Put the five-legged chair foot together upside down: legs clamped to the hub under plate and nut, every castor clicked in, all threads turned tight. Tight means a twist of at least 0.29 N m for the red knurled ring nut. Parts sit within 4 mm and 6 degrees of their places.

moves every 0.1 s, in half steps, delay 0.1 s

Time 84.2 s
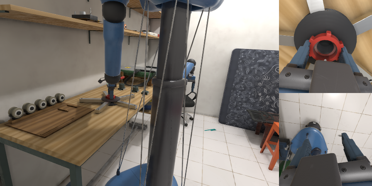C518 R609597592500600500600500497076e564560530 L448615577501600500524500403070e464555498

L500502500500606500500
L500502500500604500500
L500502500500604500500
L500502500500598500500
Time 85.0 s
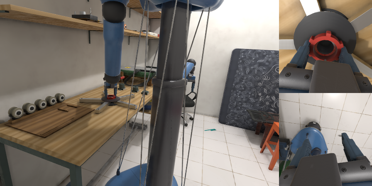C518 R609597592500600500600500497076e564560530 L448615577501600500414501448070e464555498

L500502500500500500524
hold
hold
hold
hold
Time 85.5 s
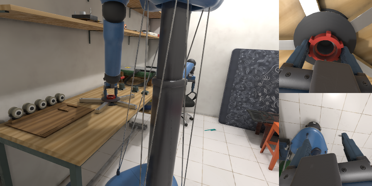C518 R609597592500600500600500497076e564560530 L448615577501600500414501449087e464555498

hold
L500498500500492500500
L500498500500454500500
L500500500500416500500
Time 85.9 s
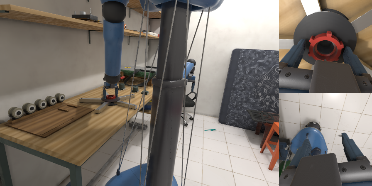C518 R609597592500600500600500497076e564560530 L448615577501600500418501443094e464555498

L500500500500398500500
L500500500500394500500
L500500500500394500500
L500500500500394500500
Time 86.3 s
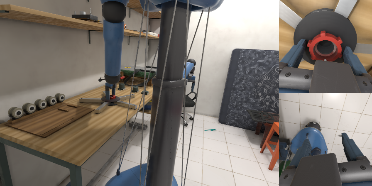C518 R609597592500600500600500497076e564560530 L448615577501600500491500400094e464555498

L500498500500394500500
L500498500500396500500
L500500500500396500500
L500500500500394500500
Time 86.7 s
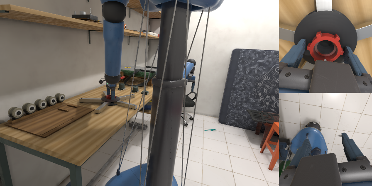C518 R609597592500600500600500497076e564560530 L448615577501600501558500418094e464555498

L500500500500394500500
L499500498500396500500
L499500498500394500500
L500500500500394500500
